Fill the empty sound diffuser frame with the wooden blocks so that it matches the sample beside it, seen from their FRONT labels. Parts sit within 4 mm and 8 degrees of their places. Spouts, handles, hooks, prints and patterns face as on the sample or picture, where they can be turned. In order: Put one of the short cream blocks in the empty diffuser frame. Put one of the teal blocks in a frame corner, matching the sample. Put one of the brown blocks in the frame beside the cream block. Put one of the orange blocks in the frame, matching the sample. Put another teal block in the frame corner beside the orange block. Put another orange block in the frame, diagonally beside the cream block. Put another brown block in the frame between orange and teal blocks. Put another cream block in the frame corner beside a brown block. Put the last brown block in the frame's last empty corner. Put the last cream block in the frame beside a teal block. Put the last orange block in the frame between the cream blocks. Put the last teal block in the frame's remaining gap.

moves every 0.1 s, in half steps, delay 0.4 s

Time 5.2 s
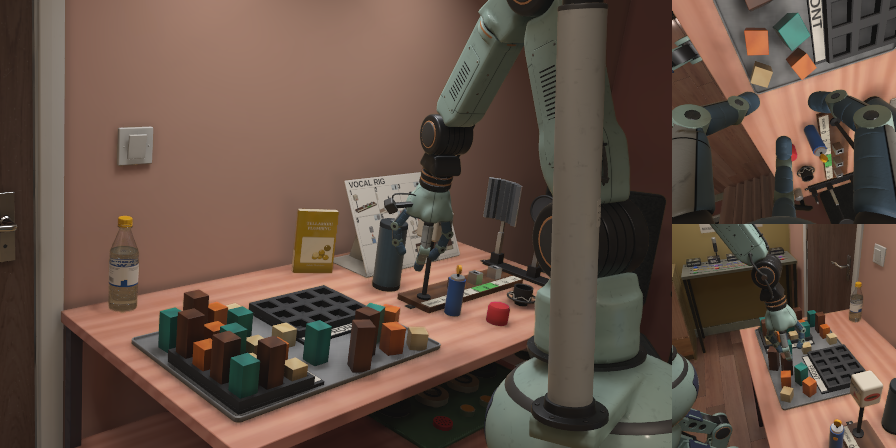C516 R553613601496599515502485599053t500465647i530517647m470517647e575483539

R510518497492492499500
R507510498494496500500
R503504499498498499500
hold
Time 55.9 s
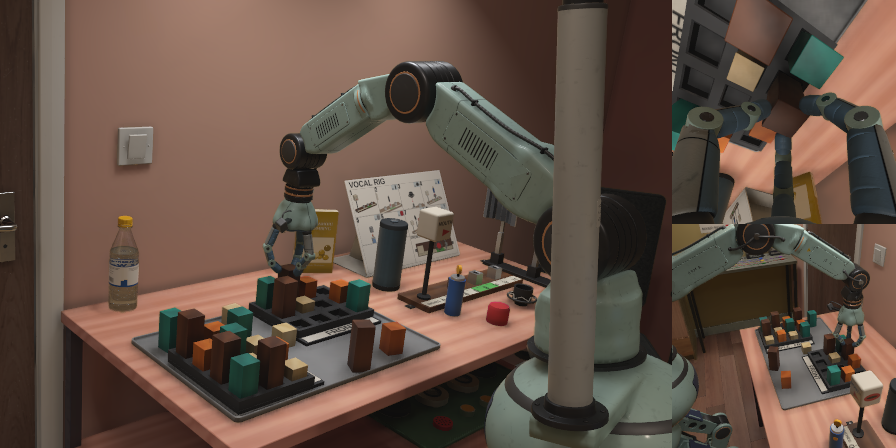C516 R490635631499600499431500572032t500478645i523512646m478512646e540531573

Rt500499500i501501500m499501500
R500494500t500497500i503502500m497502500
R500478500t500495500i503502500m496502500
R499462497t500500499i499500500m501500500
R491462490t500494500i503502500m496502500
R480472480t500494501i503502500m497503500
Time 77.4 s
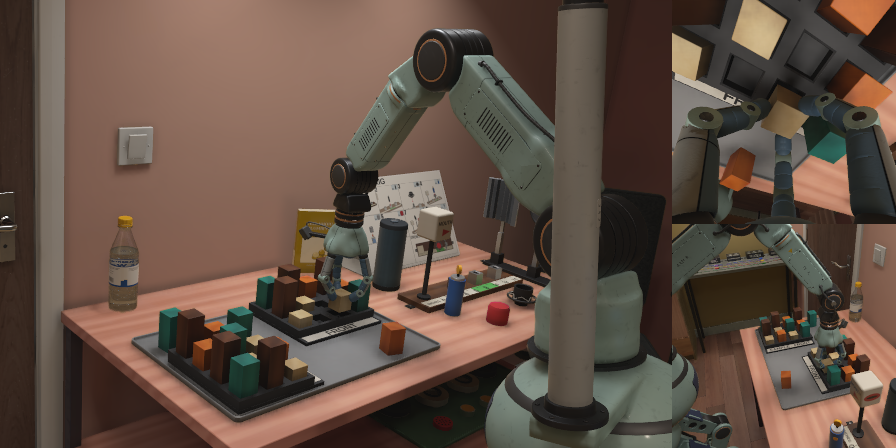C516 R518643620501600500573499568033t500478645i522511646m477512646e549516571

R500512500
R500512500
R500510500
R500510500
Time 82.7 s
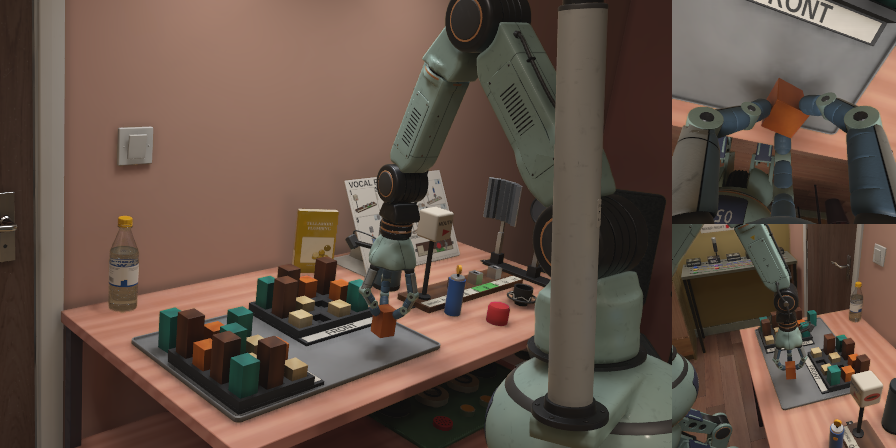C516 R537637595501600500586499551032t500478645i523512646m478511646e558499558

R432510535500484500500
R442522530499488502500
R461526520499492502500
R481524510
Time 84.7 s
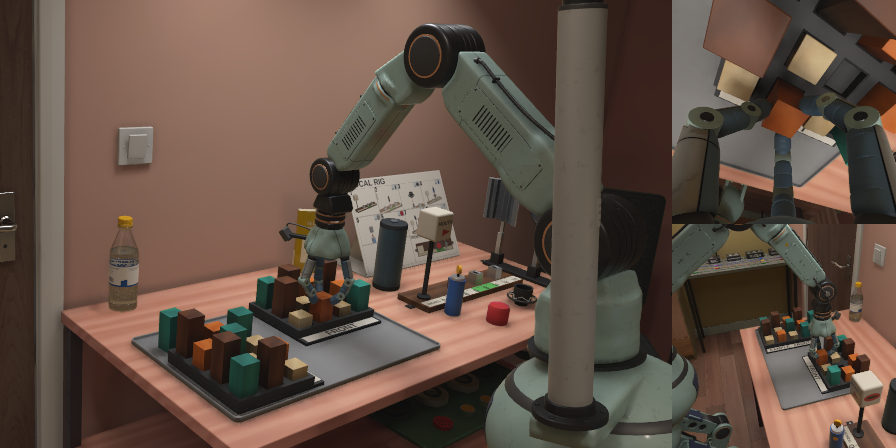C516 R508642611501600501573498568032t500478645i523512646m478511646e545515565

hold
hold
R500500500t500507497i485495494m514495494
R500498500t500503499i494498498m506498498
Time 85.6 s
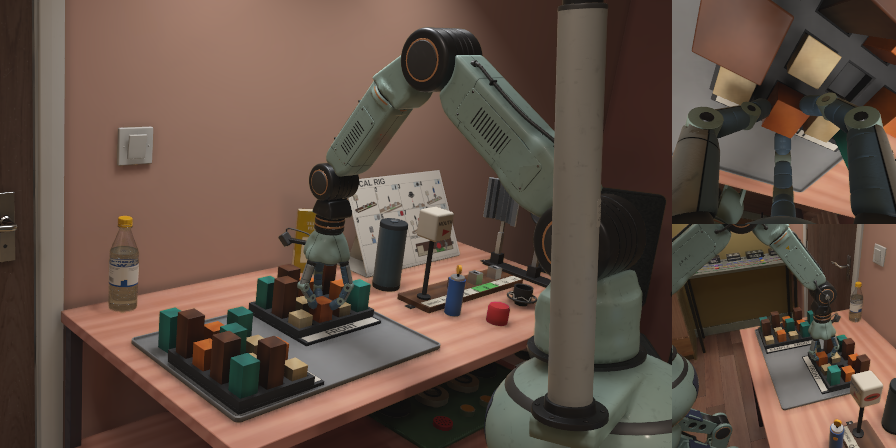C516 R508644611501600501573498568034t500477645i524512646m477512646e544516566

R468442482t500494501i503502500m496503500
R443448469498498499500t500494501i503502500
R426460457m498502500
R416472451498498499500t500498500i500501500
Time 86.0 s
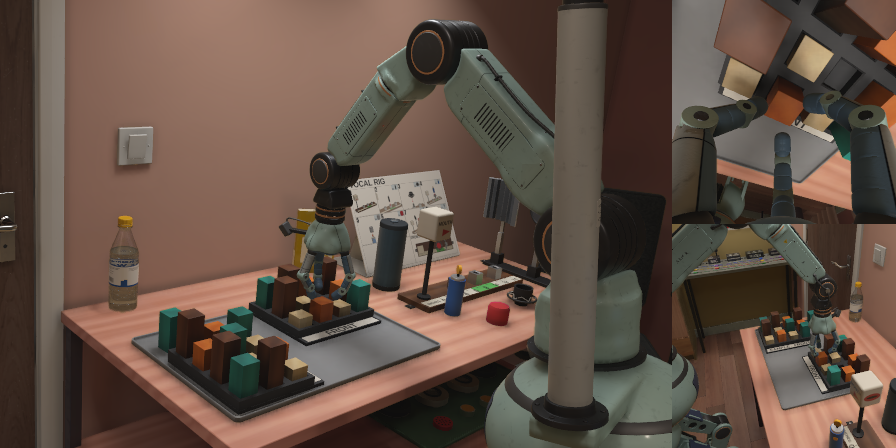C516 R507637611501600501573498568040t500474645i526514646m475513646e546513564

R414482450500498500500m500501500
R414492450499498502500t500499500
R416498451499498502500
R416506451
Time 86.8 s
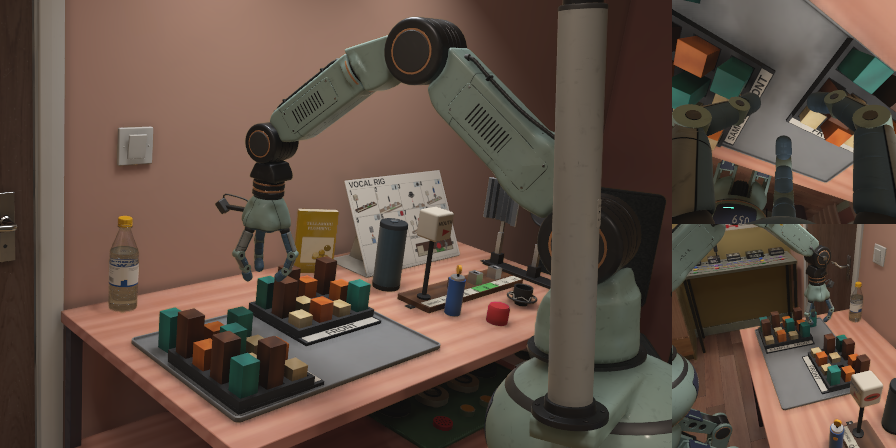C516 R476625593501600501572499570051t500467646i529516646m471516646e536513553

R418518451
R423520455499498502500
R433522461
R457524476499498502500
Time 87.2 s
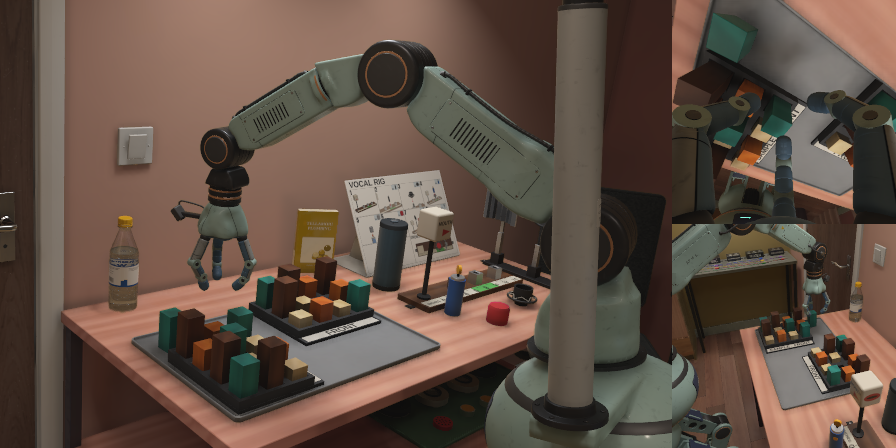C516 R457628582501600500570499571051t500467646i529516646m471516646e526523549

R481524489
R494514498
hold
hold
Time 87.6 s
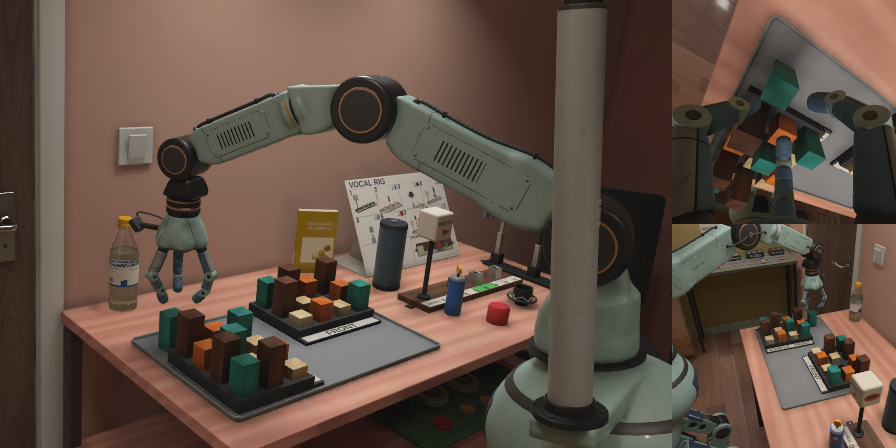C516 R441632573501600500569499572051t500467646i529516646m471516646e517536544

hold
R499512502
R499524504
R499528502t500504499i495498499m505498499
R500524500t500504500i496498500m504498500
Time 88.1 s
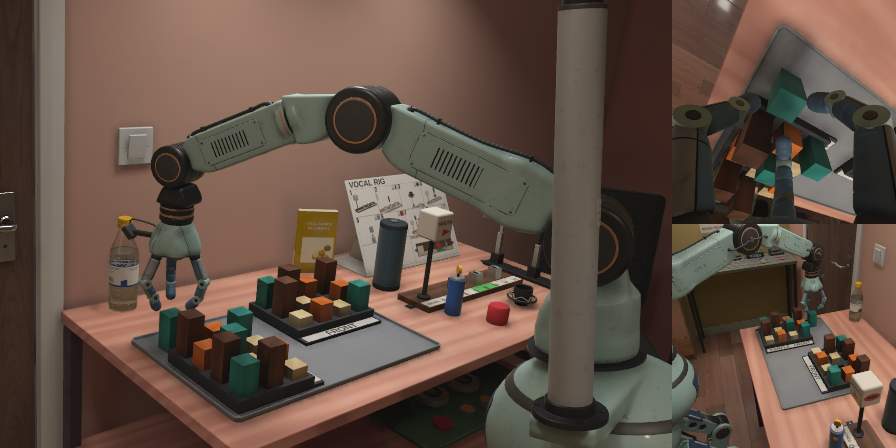C516 R440635572501600500569499572051t500467646i529516646m471516646e515540544

R500516500t500506500i496498500m504498500
R500506500t500503500i495497499m505497499
R500502500t500503501i497498501m503498501
R500502500t500504501i501501501m499501501
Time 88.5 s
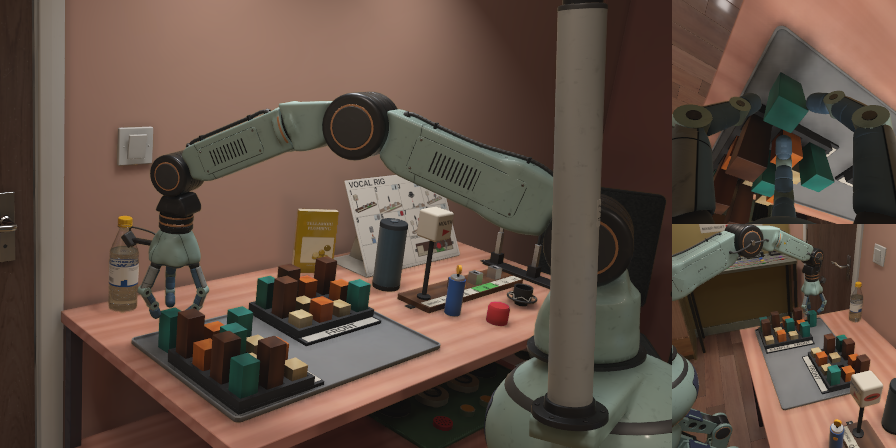C516 R440640573501600500569499572047t500468646i527516646m473516646e514543544

hold
Rt500502499i497499499m503499499
Rt500506497i489494496m511494496
Rt500511495i483490493m517490493
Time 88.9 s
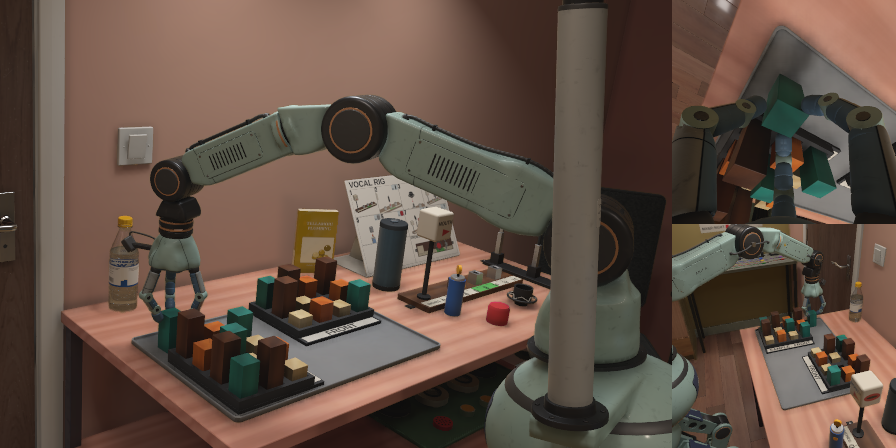C516 R440641573501600500569499572039t500474647i524514647m475514647e514544544

R502496501t500512495i482490492m518490492
R502476501
R505456504m517492493
R516448514
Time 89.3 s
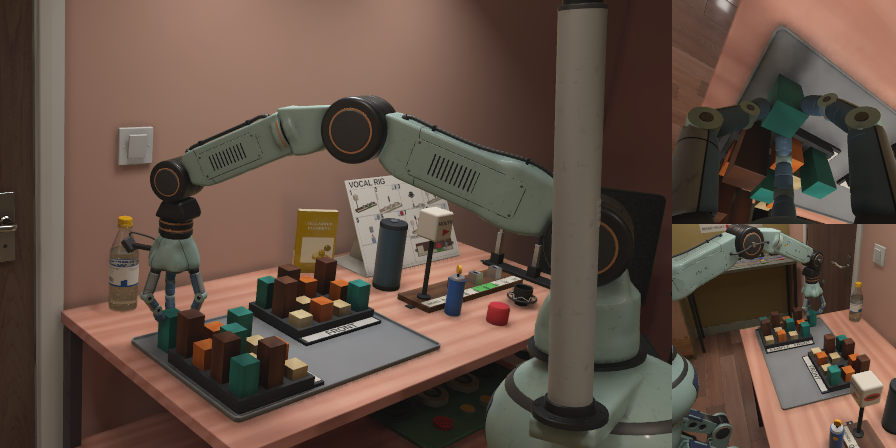C516 R440641573501600500569499572034t500477646i523513646m477513646e514544544

R529450525
R543454539
R557456548
R567458556500502500500
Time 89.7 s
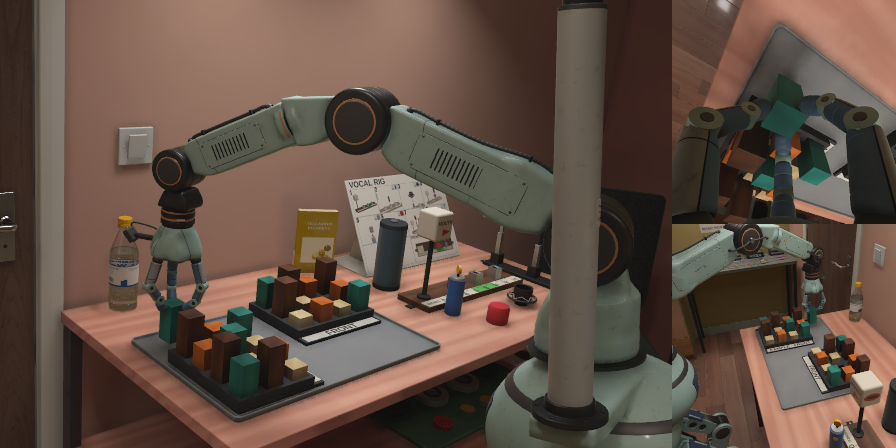C516 R441635573501600500569499572033t500478646i522512646m477512646e515541544

R570460559
R572462560501502498500
R570464561
R570468561
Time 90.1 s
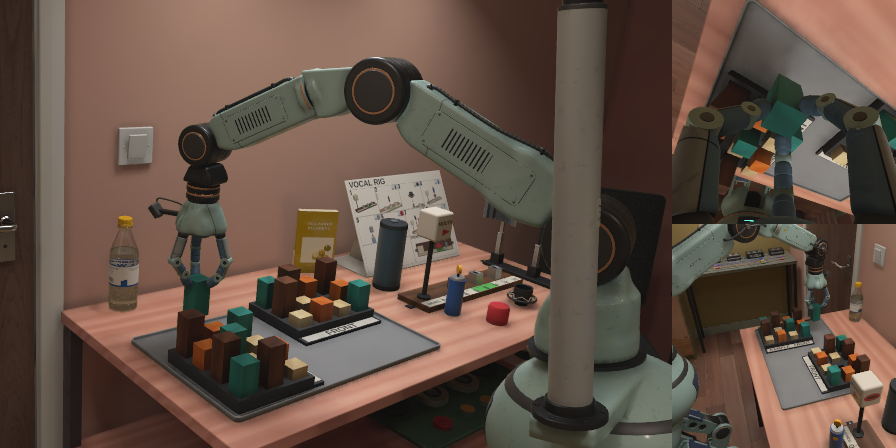C516 R451625582500600500569500572033t500478646i522512646m477512646e521529547

R572470560500502500500
R572474560
R570480559501502498500i482493493
R570488561
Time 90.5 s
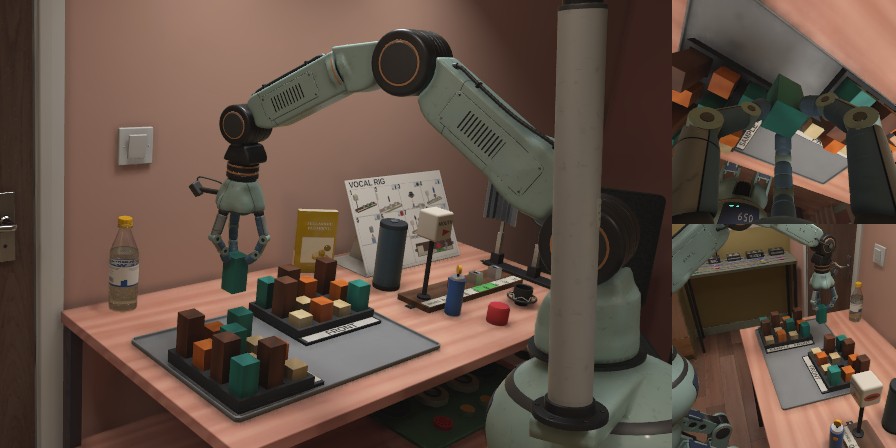C516 R469616597500600500570499571033t500478645i522512646m477512646e533516553

R570498559
R570510561500502500500
R570524561t500510496i483492492m518492492
R567542556501502498500
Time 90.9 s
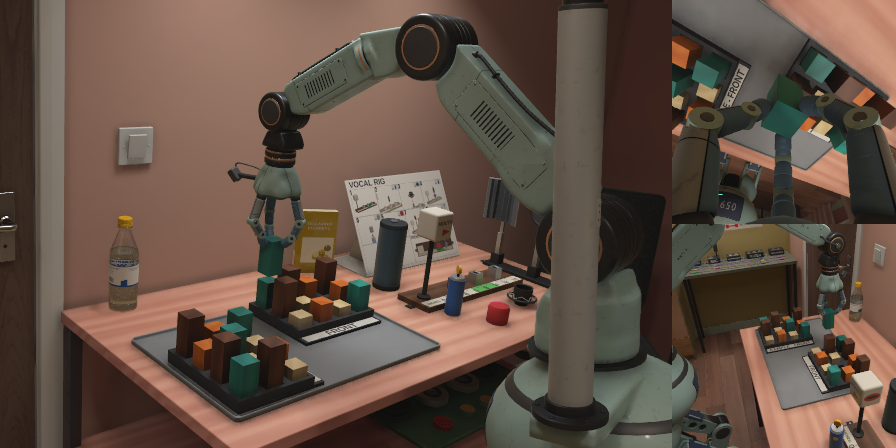C516 R485612610500600500571499570033t500478645i522512646m477512646e542511558

R564558553
R551566542
R535564532
R519552517500502500500
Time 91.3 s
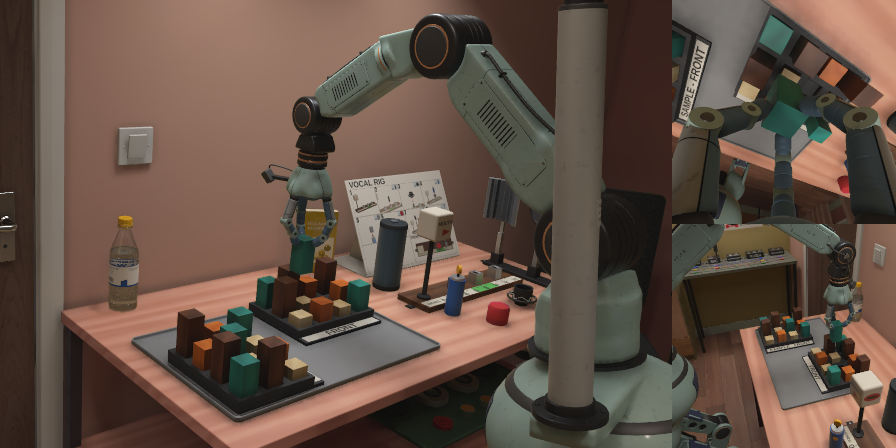C516 R498616621500600500572500569033t500478645i522512646m477512646e546511563

R508538507
R502520501
hold
Rm519493492
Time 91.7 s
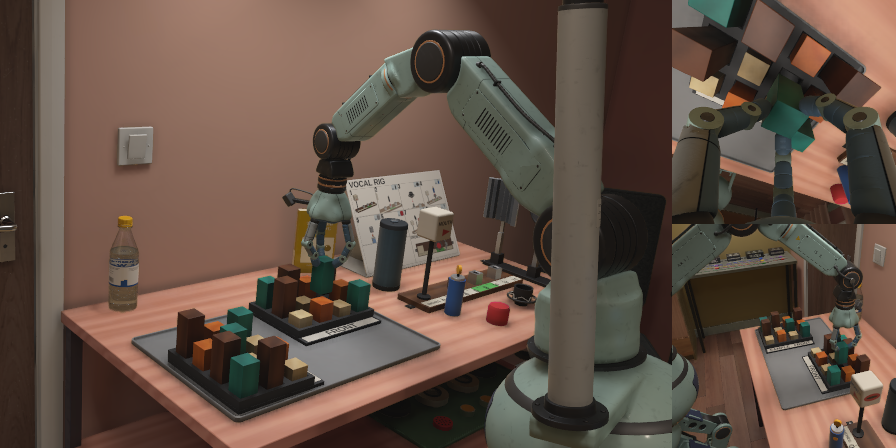C516 R508629630501600500572499569033t500478645i522512646m477512646e548517570

hold
R500500500
R499504502501500498500
R499510502
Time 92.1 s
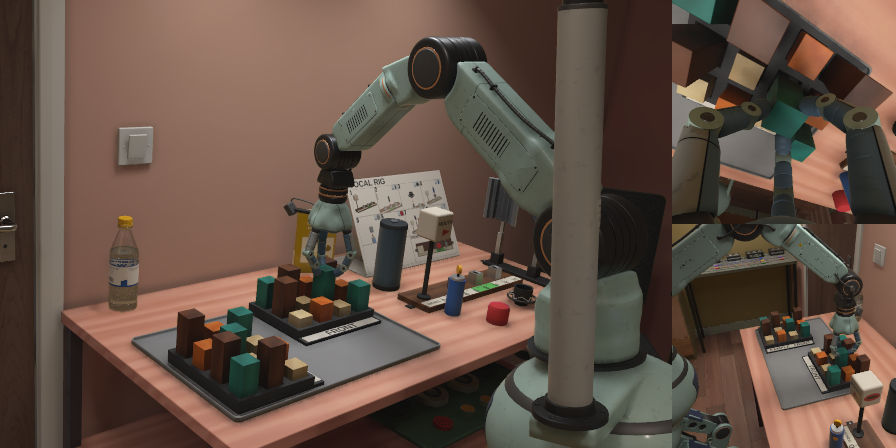C516 R508633630501600500573500569033t500478645i522512646m477512646e548520572

R500512500
R500512500
R500510500
R500510500
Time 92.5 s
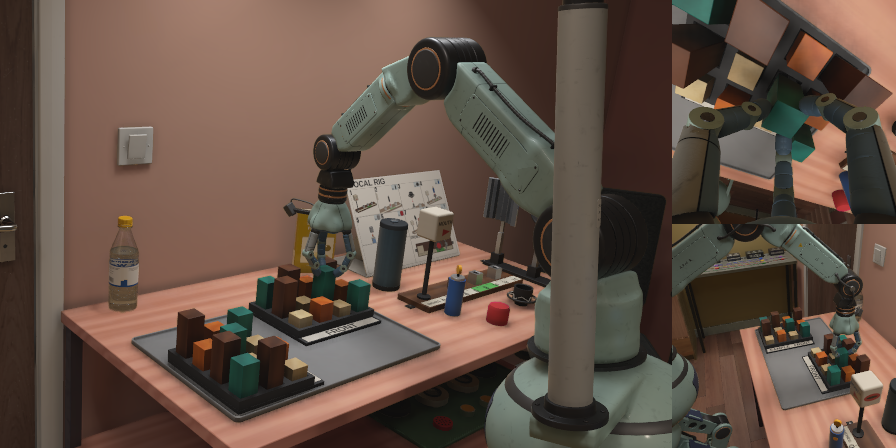C516 R508634630502600500573499569033t500478645i522512646m477512646e547521572

R500512500
R500512500
R500510500
R500510500
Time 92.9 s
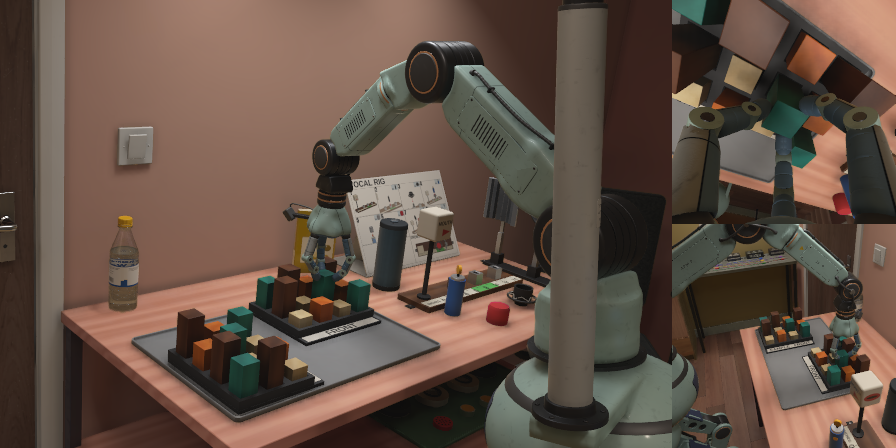C516 R508636630502600500573499569033t500478645i522512646m477512646e547522573

R500508500
Ri482493492
hold
hold
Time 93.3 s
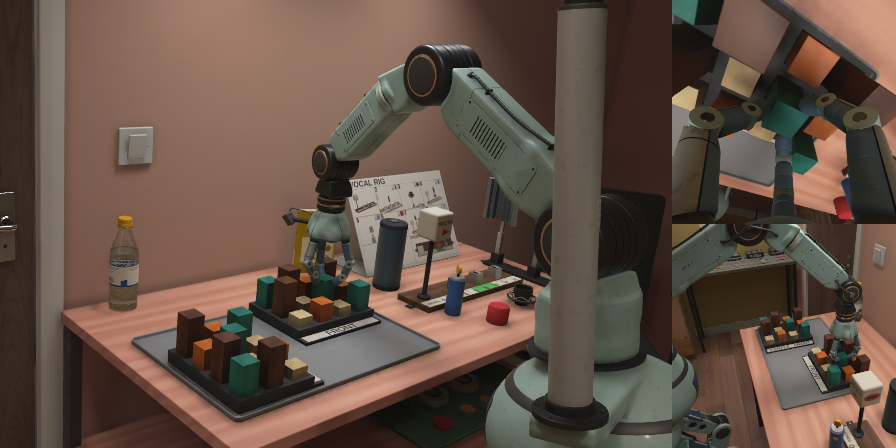C516 R508639630502600500573499569033t500478645i522512646m477512646e547523574

Rt500507498i487495495m513495495
R500498500t500502500i496498499m504498499
Rt500499500i501501500m499501500
R500492500t500497500i503502500m497502500
R500474500t500494500i504502500m496503500
R503454499502500501500t500497500i500501500m500501500
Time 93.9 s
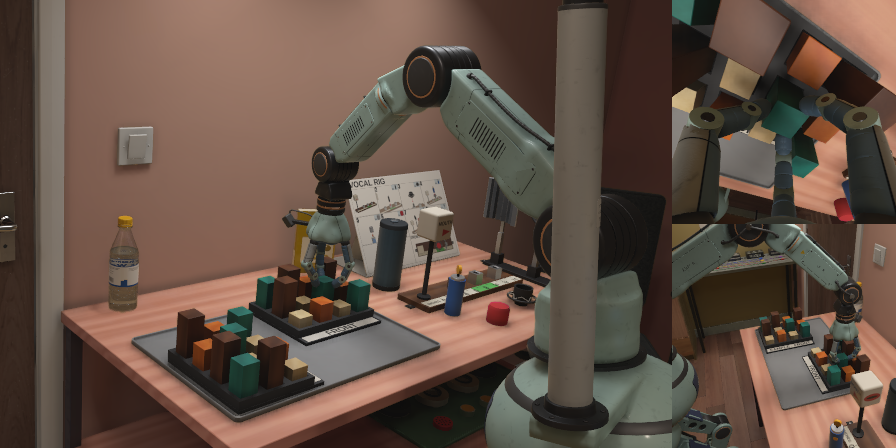C516 R508639630502600500573499569033t500478646i523512646m477512646e546524574

R513444494508500503500t500491500i506504500m494504500
R526444486513500507500t500484500i512507500m489507500
R544446478521500512500
R558448470529500515500
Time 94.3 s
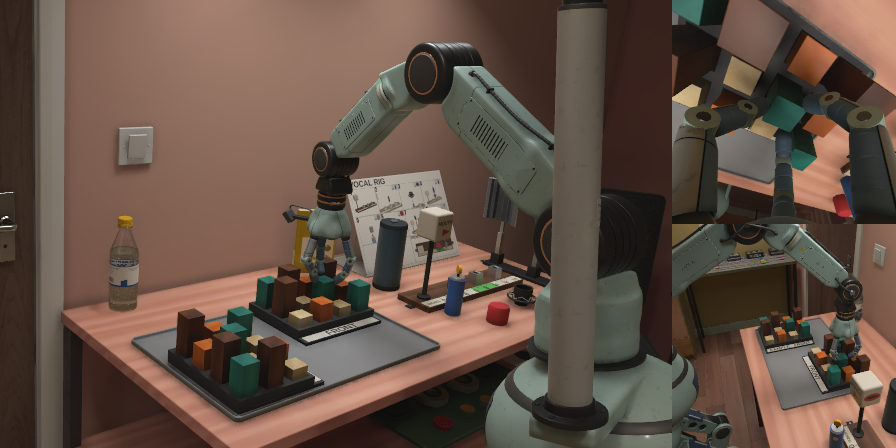C516 R508636630502600500573499569042t500473646i526514647m474515647e547522573

R566448464533500516500
R568452465532500518500i501501500
R567458467532500518500
R566462469533502516500
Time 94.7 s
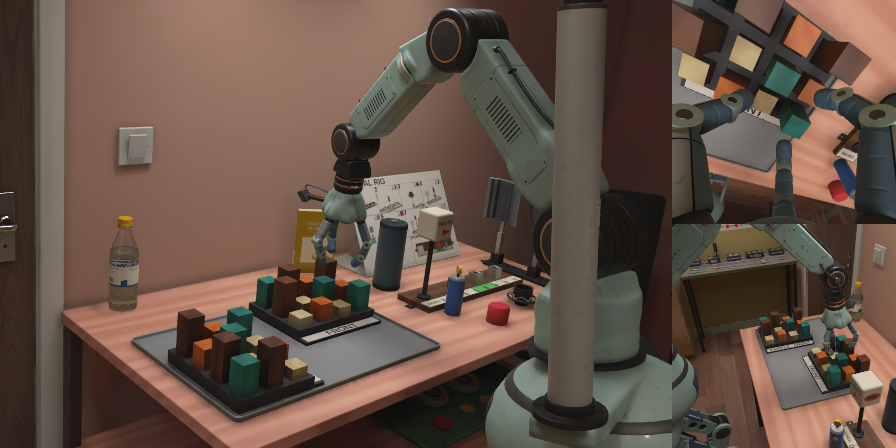C516 R515624627495599513573495568067t500458646i536520647m464521647e553508565

R562468469531502513500
R559474470529500515500
R549480475523498513500
R536484483517500510500
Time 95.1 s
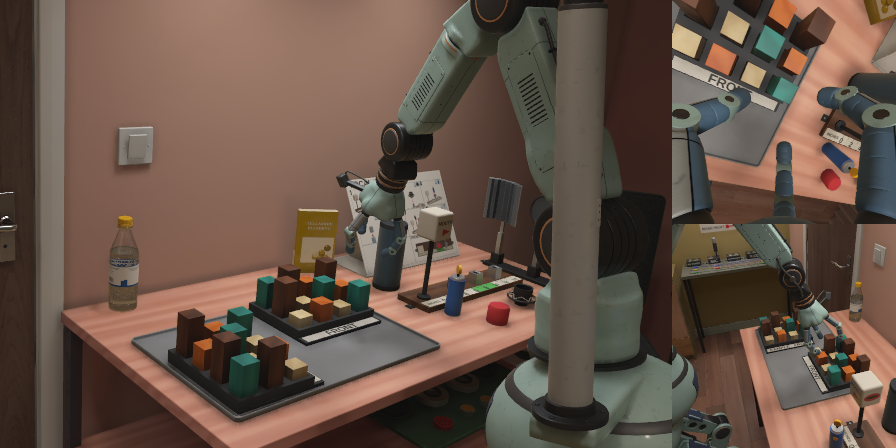C516 R529613620481591537574488566070t500457646i538522647m463522647e566491550

R522490491511500506500
R510498497504500501500
hold
hold
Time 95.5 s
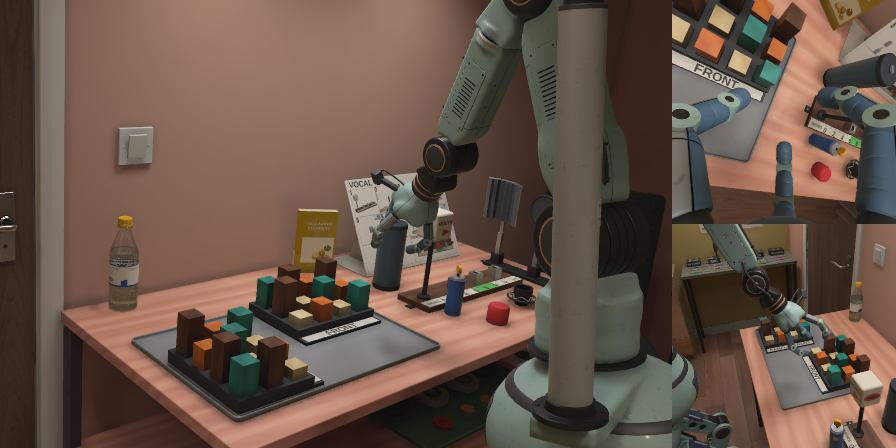C516 R541607614472579554575483563070t500457646i538522647m463522647e574483540

hold
hold
hold
hold
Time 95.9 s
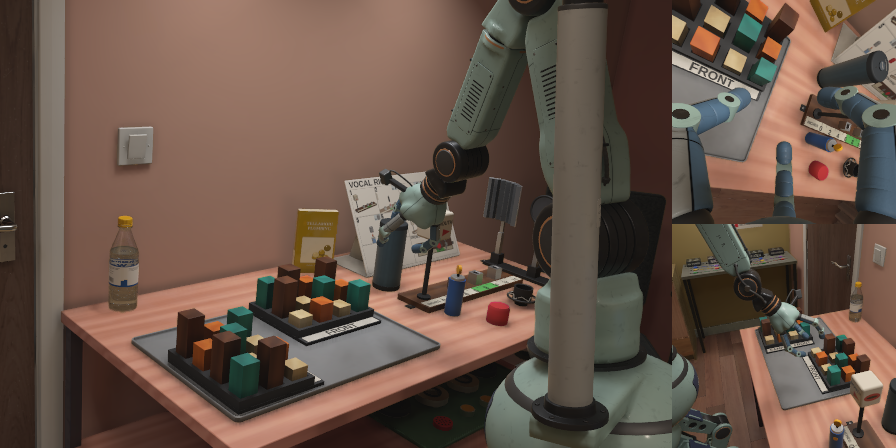C516 R543607613471577557576482563070t500457646i538522647m463522647e576483538

hold
hold
hold
hold
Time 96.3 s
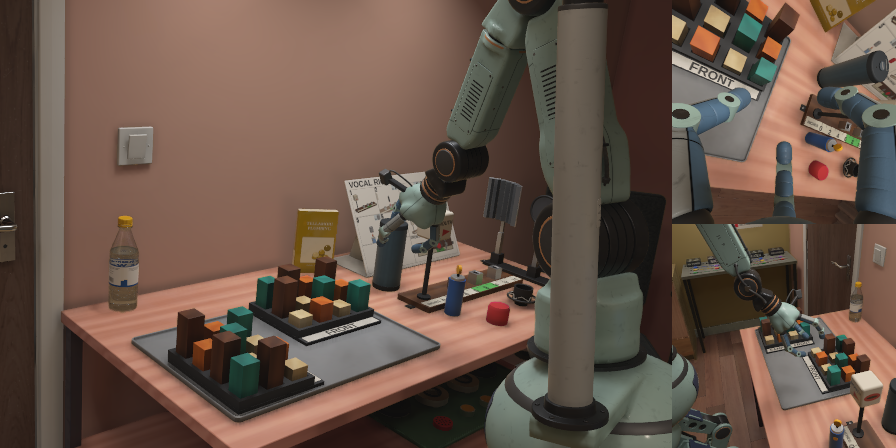C516 R543607613471577557576482563070t500457646i538522647m463522647e576483538

hold
hold
hold
hold
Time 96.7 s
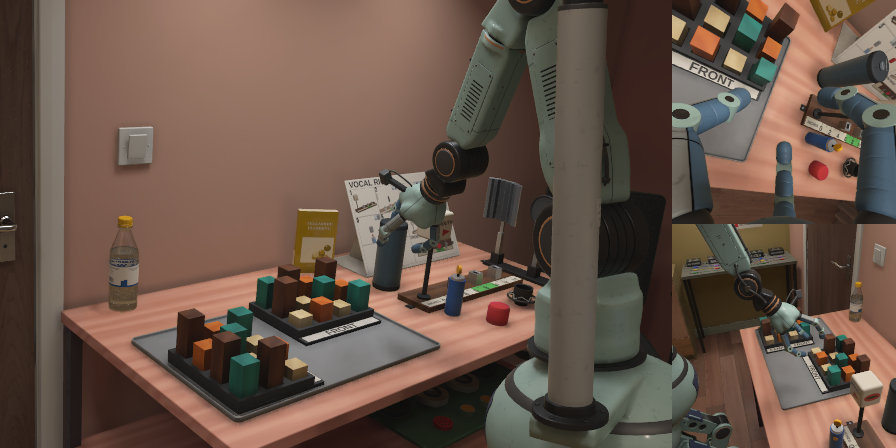C516 R543607613471577557576482563070t500457646i538522647m463522647e575483538

done
